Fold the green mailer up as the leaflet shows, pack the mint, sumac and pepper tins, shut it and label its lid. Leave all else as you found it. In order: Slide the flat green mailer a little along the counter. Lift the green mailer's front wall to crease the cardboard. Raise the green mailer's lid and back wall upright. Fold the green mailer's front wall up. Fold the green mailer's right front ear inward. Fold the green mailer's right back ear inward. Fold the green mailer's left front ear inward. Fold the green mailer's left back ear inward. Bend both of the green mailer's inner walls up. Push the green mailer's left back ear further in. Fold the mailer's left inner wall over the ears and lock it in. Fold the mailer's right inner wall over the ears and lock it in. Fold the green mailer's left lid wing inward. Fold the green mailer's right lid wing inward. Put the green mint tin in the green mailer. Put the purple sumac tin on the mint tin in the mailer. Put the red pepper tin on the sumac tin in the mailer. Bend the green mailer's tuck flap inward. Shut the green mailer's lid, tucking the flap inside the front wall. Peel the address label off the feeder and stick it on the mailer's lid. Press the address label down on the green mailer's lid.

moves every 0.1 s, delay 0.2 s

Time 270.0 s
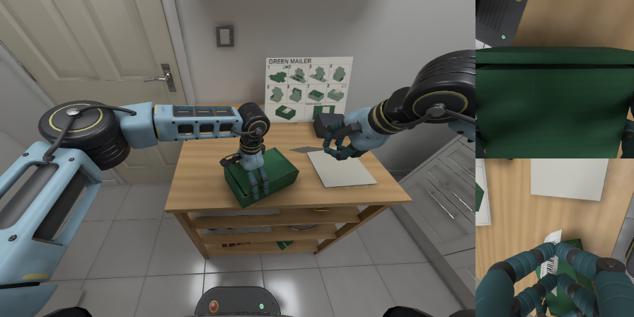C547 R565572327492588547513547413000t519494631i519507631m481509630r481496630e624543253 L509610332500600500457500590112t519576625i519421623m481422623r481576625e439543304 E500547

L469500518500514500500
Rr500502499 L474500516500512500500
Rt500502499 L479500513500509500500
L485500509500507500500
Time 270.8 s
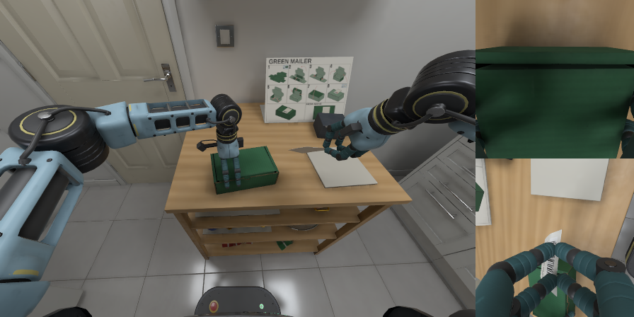C547 R565572327492588546513547413000t519494631i519507631m481509630r481496630e624543252 L494610343500600500483500598112t519576625i519421623m481422623r481576625e429545303 E500547

Lt500495502i500511505m500511505
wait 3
Lt500496502i500507504m500508504r500492504
Lt500499501i500502501m500502501r500497501
Lt500501499i500499499m500499499r500501499
Lt500503498i500497498m500496498r500503498
Lt500505497i500495498m500495498r500505497
Li500496498m500496498
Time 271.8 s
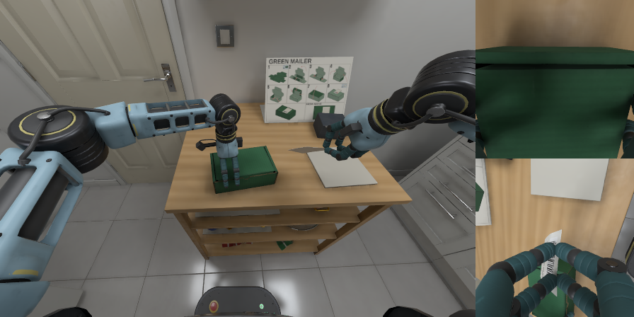C547 R565572327492588546513547413000t519494631i519507630m481509630r481496630e624543252 L494610343500600500483500599112t519578624i519421623m481421622r481578624e429545303 E500547

Lt500503498i500498499m500498499r500504497
Lt500502499r500503498
hold
Lt500501499
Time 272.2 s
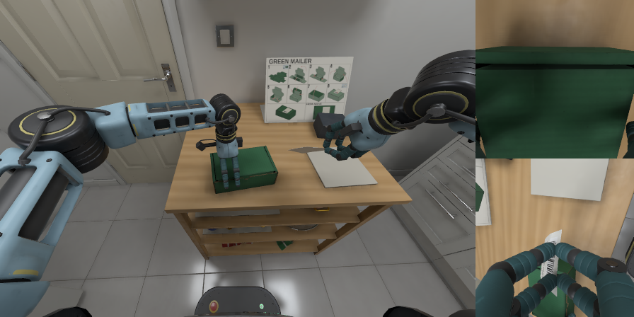C547 R565572327493588546513547413000t519494631i519507630m481509630r481496630e624543252 L494610343500600500483500599112t519583621i519416620m481417620r481583620e429545303 E500547

L499498499i500499499
Rm500498499 L499490499m500499499
L499482500
Rr500501499 L498477503
L498478507
L498485513
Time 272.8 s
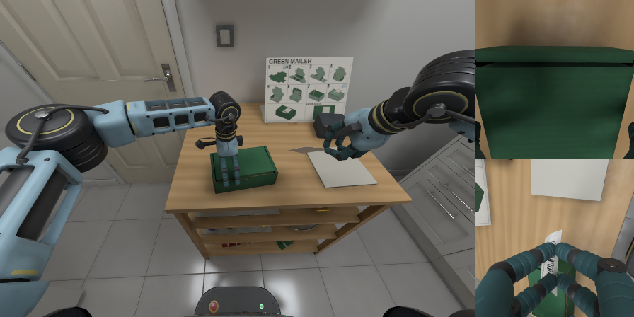C547 R565572327493588546513547413000t519494631i519507630m481509630r481496630e624543252 L494607343500600500483500599112t519583620i519416620m481416620r481584620e429544303 E500547

L498492519
L499498523
L500502524
L500505517
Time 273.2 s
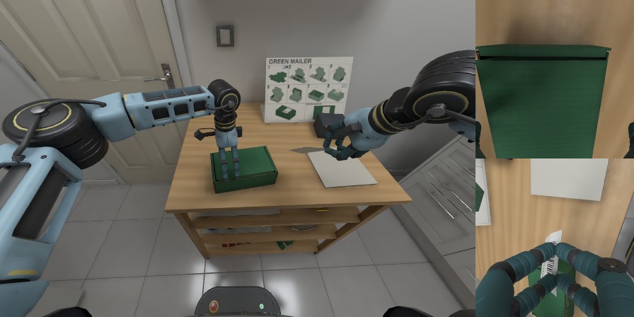C547 R565572327493588546513547413000t519494631i519507630m481509630r481495630e624543252 L493602347500600500483500599112t519583620i519416620m481416620r481584620e431542303 E500547

L500507510
L499508504
Rr500502499 L499508501
L499508500
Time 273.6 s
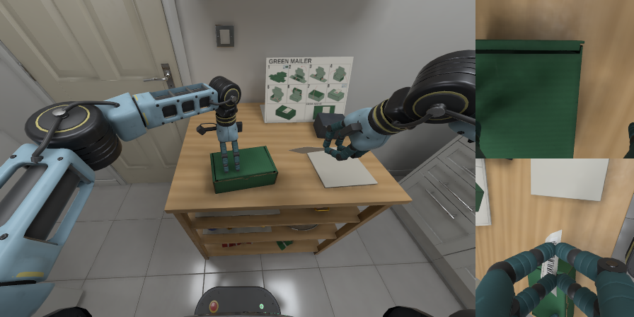C547 R565572327493588546513547413000t519494631i519507630m481508630r481495630e624543252 L494603353500600499483501599112t519583620i519416620m481416620r481584620e435544303 E500547

L499508500
hold
L499504499
hold
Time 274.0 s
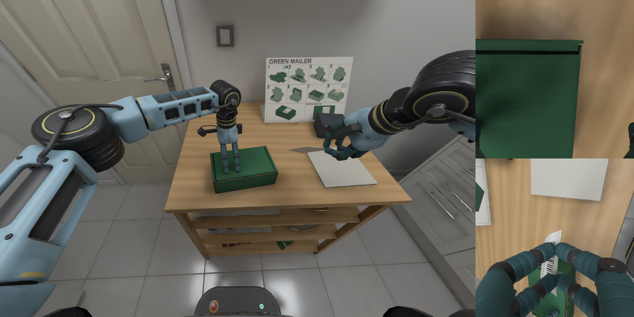C547 R565572327493588547513547413000t519494631i519507630m481509630r481495630e624543252 L494606354500600500483500599112t519583620i519416620m481416620r481584620e436545304 E500547

hold
hold
hold
L497481498t500489507i500511507m500511507r500489507
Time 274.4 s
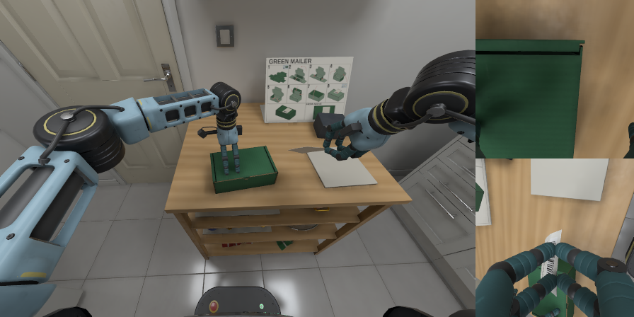C547 R565572327493588546513547413000t519494631i519507630m481509630r481495630e624543252 L494607354500600500483500599112t519583620i519416620m481416620r481584620e436545304 E500547

R496499500501500499500 L493463497t500487508i500512508m500512508r500488508
R484499506506501495500e493489515 L484452493t500489507i500511507m500511507r500489507
R470499513512501490500 L474453489t500489506i500513507m500513507r500487507
R459498519516501487500 L464458486t500490504i500513505m500512505r500488505
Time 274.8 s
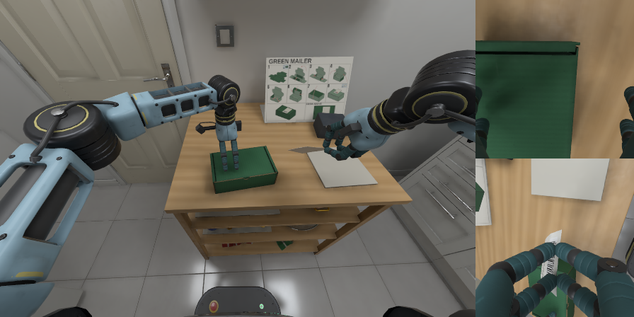C547 R565572327493588547514547413000t519494631i519507630m481509630r481495630e624543252 L493600354500600500483500599112t519573627i519424625m481425626r481576626e435543303 E500547

R453498522519501486500i500496499 L458462485t500490502i500512503m500511503r500488503
R452498523520502486500 L455463484t500487500i500510501m500511501r500489501
R451498522520502486500 L457465484t500489500i500513500m500513500r500488500
R451499520519502487500e450479550 L468475488t500488500i500512500m500512500r500488500
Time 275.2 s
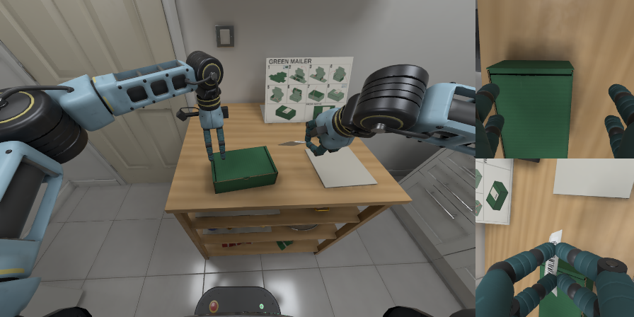C547 R553572335506579561520559421000t519494631i519507631m481509630r481495630e619537264 L482587350500600501483499599106t519561631i519438631m481438631r481562631e425537300 E500547

R450500516518503489500i500496498 L482486492t500488500i500512500m500512500r500488500
R449502508515507493500 Lt500488500i500512500m500512500r500488500
R448505500511510497500 Lt500488500i500512500m500512500r500488500
R447506494509513501500 Lt500488500i500512500m500512500r500488500
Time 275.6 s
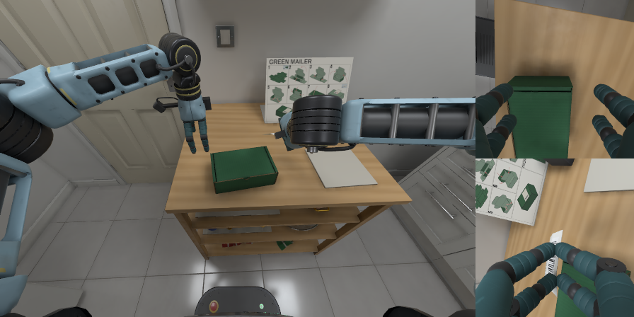C547 R538572342519564574527569433000t519494631i519507631m481509630r481495630e604531281 L473579347500600501483499599077t519545631i519452631m481452631r481548631e415533296 E500547

R446507492507513502500e427493527 Lt500488500i500512500m500512500r500488500
R446507490507514502500e424486517 Lt500488500i500512500m500512500r500488500
R449507491507513502500e425484508 Lt500488500i500512500m500512500r500488500
R463504492505509502500e446487502 Lt500494500i500512500m500512500r500488500
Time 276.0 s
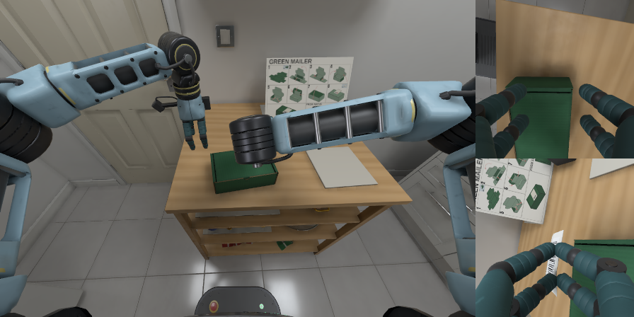C547 R521574341531557576519575437000t519494631i519507630m481509630r481495630e582528293 L472579347500600500483500599048t519530631i519466631m481466631r481534631e415533296 E500547

R480502495e470493499 Lt500495500i500507500m500506500r500493500
Rt500501499 Lt500497500i500505500m500506500r500494500
Lt500497499i500503499m500504499r500496499
Lt500492497i500512496m500512496r500488496
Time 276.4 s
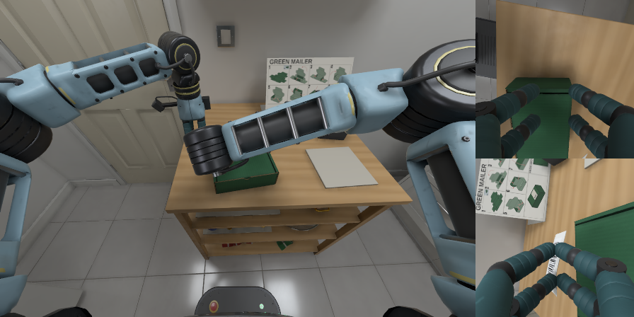C547 R510575340538553576511579439000t519494631i519507630m481509630r481495630e563523295 L472579347500600500483500599027t519521631i519477631m481477631r481523631e416533296 E500547

Rt500502499 Lt500497499i500504499m500504499r500496499
R500500499500500500500 Lt500495499i500508498m500508498r500492498
Lt500504502i500496502m500496502r500504502
Li500496502
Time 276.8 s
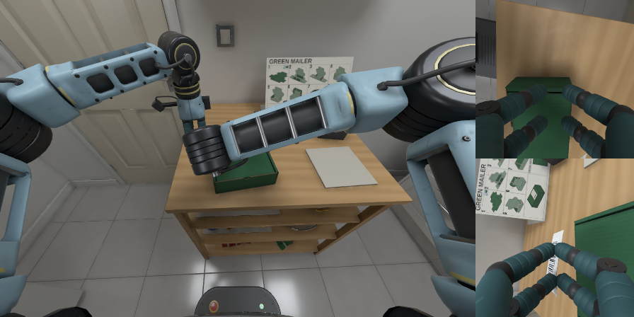C547 R510575340537553576511579439000t519494630i519507630m481509630r481495630e562523295 L472579347500600500483500599015t519515630i519484629m481485629r481515629e415533296 E500547

hold
R502500499 L502499499
hold
hold
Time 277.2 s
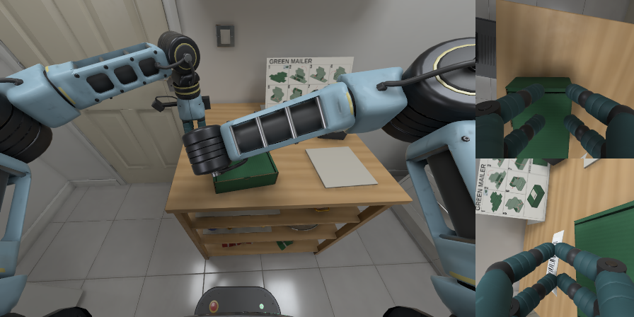C547 R510575340538553576511579439000t519494630i519507630m481509630r481495630e562523295 L472579347500600500483500599021t519519631i519482631m481482631r481518631e415533296 E500547

hold
hold
R501504496497497497500e499495498
R501509494495495495500e497491496
R502513493492493493500e498492496
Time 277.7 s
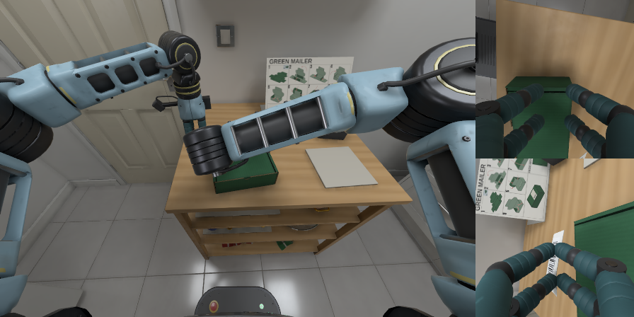C547 R510575340538553576511579439000t519494630i519507630m481509630r481495630e562523295 L473579347500600500483500599021t519519631i519481631m481481631r481519631e416533296 E500547

R502515492491493492500
R502515492491493492500
R502515492491493492500
R502510494
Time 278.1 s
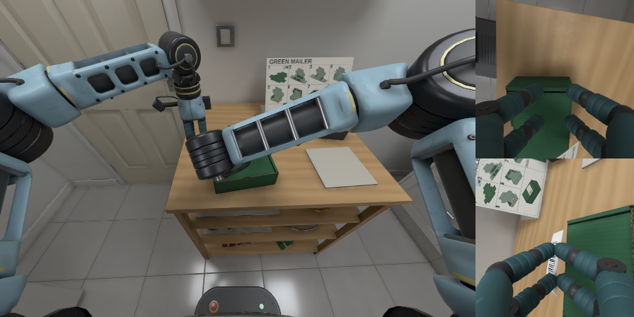C547 R510579338536556574520573435000t519494630i519507630m481509630r481495630e562521294 L473579347500600500483500599021t519519631i519481631m481481631r481519631e416533296 E500547

R501505496496497497500
R501502498
hold
hold
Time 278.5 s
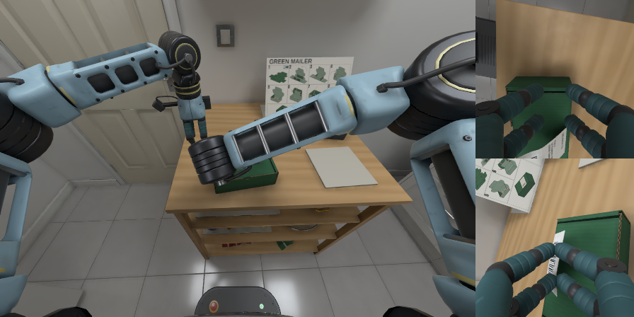C547 R511583336536560572529566431000t519494630i519507630m481509630r481495630e562521295 L473579347500600500483500599021t519519631i519481631m481481631r481519631e416533296 E500547

hold
hold
R500501499
R500503499
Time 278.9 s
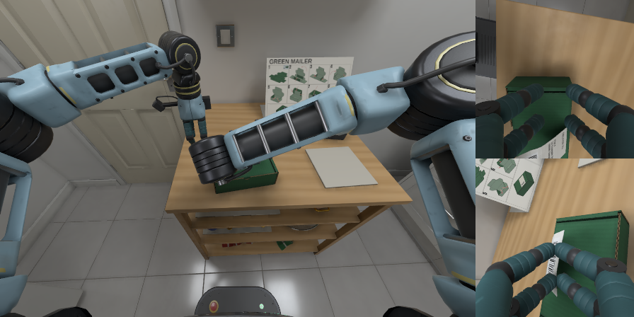C547 R511583336536560572530565430000t519494630i519507630m481509630r481495630e562521295 L473579347500600500483500599021t519519631i519481631m481481631r481519631e416533296 E500547

R501505499
R501506498
R501506498
R501506498
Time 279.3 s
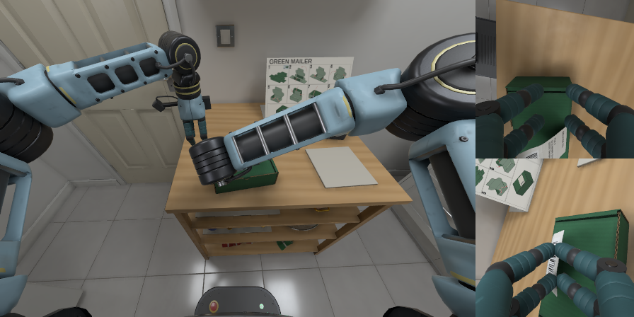C547 R511584336536560572530565430000t519494630i519507630m481509630r481495630e562522295 L473579347500600500483500599021t519519631i519481631m481481631r481519631e416533296 E500547

R501508497501500500500
R501510495502500500500
R502513493503500501500
R502514492503500501500
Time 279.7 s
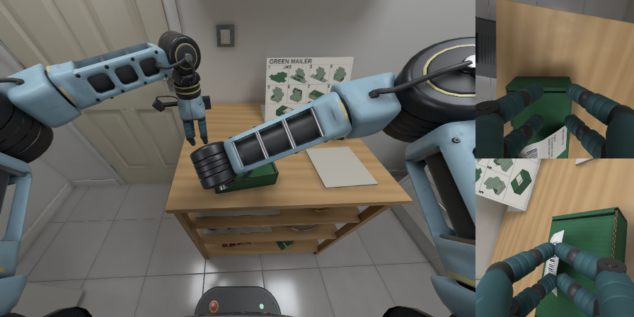C547 R511587336536560572530566431000t519494630i519507630m481509630r481495630e561523295 L473579347500600500483500599021t519519631i519481631m481481631r481519631e416533296 E500547

R502514491503500501500
R502514492503500501500 L503500499
R501514492504500500500 L516505501
R502514492504500500500 L531510504
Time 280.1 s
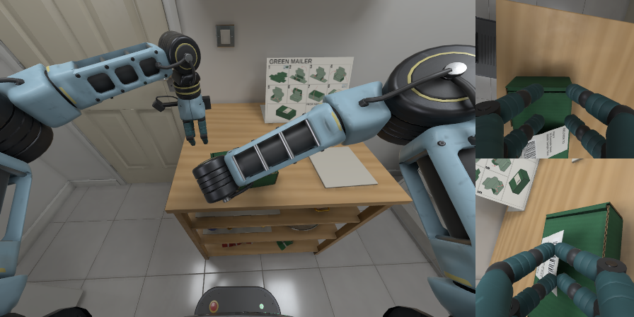C547 R511591333535557574529568433000t519494630i519507630m481509630r481495630e560525296 L473579347500600500483500599021t519519631i519481631m481481631r481519631e416533296 E500547

R502514492505500501500 L542513506
R502514493505500502500 L548515508
R502515493506500502500 L549515508501501500500
R502514493507500501500 L549516507
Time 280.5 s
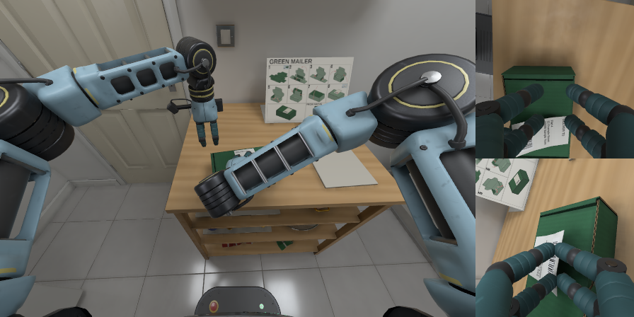C547 R512596331535554577529572437000t519494630i519507630m481509630r481495630e558527297 L482582348500600500483500599021t519519631i519481631m481481631r481519631e422534299 E500547

R501510494 L547519506
L546523504
Rm500499499 L544527503
Rr500500499 L541528502
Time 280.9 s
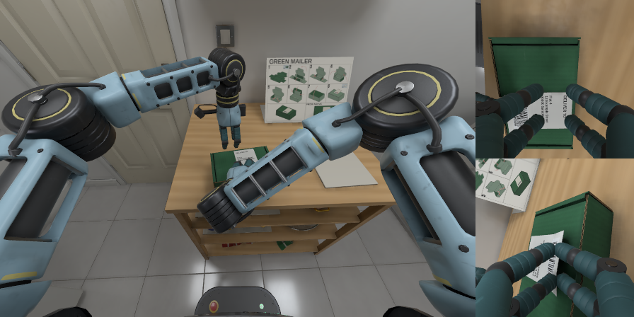C547 R512600330535549580528576441000t519494630i519507630m481508630r481496629e555530298 L497588351500600500484500599022t519519631i519481631m481481631r481519631e437536302 E500547

Rm500501500r500499500 L529525500
L516521499
Rm500501500r500499500 L506517498
L501515498
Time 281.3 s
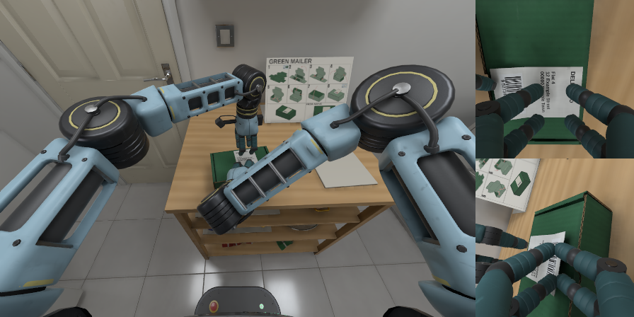C547 R512600329534549580528576442000t519494630i519507630m481508629r481496629e554530298 L509596351500600500484500599022t519519631i519481631m481481631r481519631e449541303 E500547

L500513498
L500510498
L500509498
Rr500501500 L500508498
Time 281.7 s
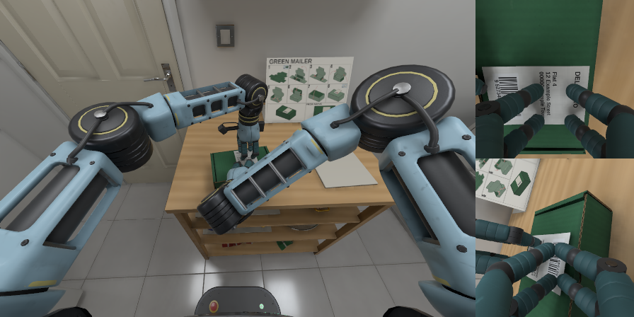C547 R512600329534549580528576442000t519494630i519507630m481509630r481495629e554530298 L510601351500600500484500599022t519519631i519481631m481481631r481519631e451544303 E500547

Rm500499500 L499508499
Rm500498500 L499509499
Rr500502500
Lr500501500
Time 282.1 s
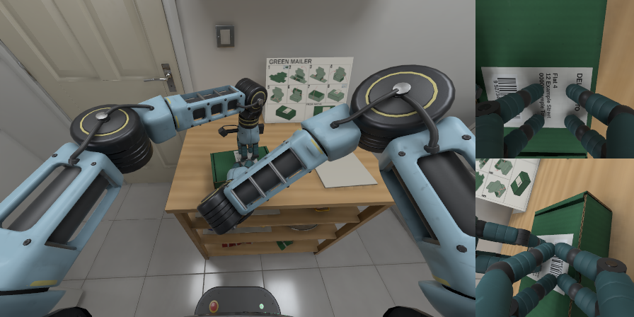C547 R512600330534549580528576442000t519494630i519507630m481509630r481495629e554530299 L510603351500600501484499599021t519519631i519481631m481481631r481518631e450545304 E500547

Rm500498499
Lt500501501r500502501
hold
Rr500502499 Lt500502501
hold
Rm500497499
Rr500503499 Lr500503501
hold
R500500501
Lt500503502
R499500501 Lr500503502
hold
